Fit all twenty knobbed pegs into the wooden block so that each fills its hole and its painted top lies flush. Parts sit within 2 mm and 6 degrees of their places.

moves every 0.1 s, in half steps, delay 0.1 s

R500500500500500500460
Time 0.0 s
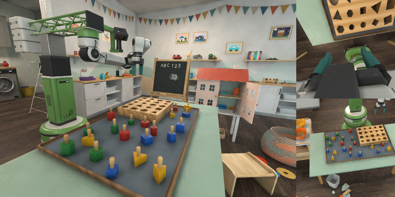C514 R476520508500600500456500410094e446497577

R495502488500500500460e503490499
R488508471500500500460e514486492
R482514449e530496478
R475518429500500500460e546504461
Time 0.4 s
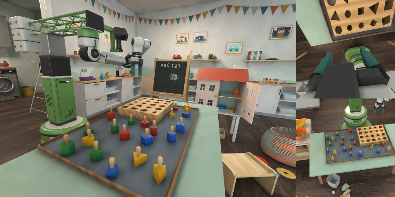C514 R474521504500600500456500410085e447495576

R471522416500500500460e555504448
R467524409500500500460
R466526408e560492432
R467526407e558488431
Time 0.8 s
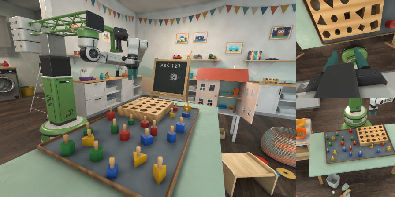C514 R467526486500600501456501410049e459496565

R467524409
R467524407
R467524407e550500404
R467526407e544490410
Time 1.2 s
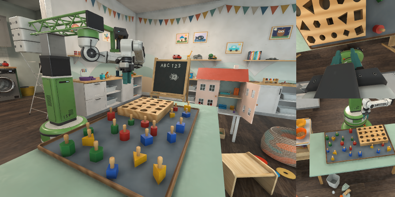C514 R460532466500600501456501410032e471494547

R467526409e538470409
R468526408e534452409
R467528409e527468405
R467530409e519500399
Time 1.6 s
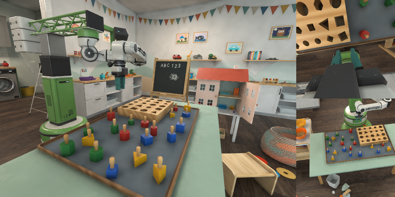C514 R453538446500600501456501410032e480488526

R469536415e511518404
R471540423
R478540440
R485538460
